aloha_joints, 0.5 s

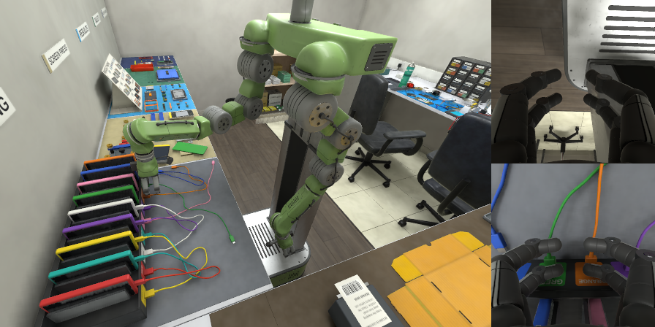R joints -21 9 63 34 46 -131 -22, 562 -17 861, 5 0 -100, -1 100 0, 24, tips 19 -20 131, 18 20 130, -18 20 131, -18 -20 131. L joints 0 -55 42 49 164 59 -106, 18 198 462, -27 0 -96, 0 -100 0, 30, tips 18 23 147, 18 -23 147, -18 -23 147, -18 23 147. Torso joints 656. Base. Camera 457 675 1495, -29 -72 -63, -94 35 4
[0.000, -0.966, 0.725, 0.859, 2.864, 1.038, -1.847, 0.24, 0.018, 0.023, 0.147, 0.018, -0.023, 0.147, -0.018, -0.023, 0.147, -0.018, 0.023, 0.147, -0.364, 0.164, 1.106, 0.589, 0.811, -2.278, -0.393, 0.19, 0.019, -0.020, 0.131, 0.018, 0.020, 0.130, -0.018, 0.020, 0.131, -0.018, -0.020, 0.131, 0.656, 0.000, 0.000, 0.000]

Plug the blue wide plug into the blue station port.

[0.008, -0.966, 0.725, 0.859, 2.861, 1.037, -1.852, 0.24, 0.018, 0.023, 0.146, 0.018, -0.023, 0.147, -0.018, -0.023, 0.147, -0.018, 0.023, 0.147, -0.163, -0.055, 1.246, 0.723, 0.891, -2.377, -0.635, 0.19, 0.019, -0.020, 0.131, 0.018, 0.020, 0.130, -0.018, 0.020, 0.131, -0.018, -0.020, 0.130, 0.656, 0.000, 0.000, 0.000]
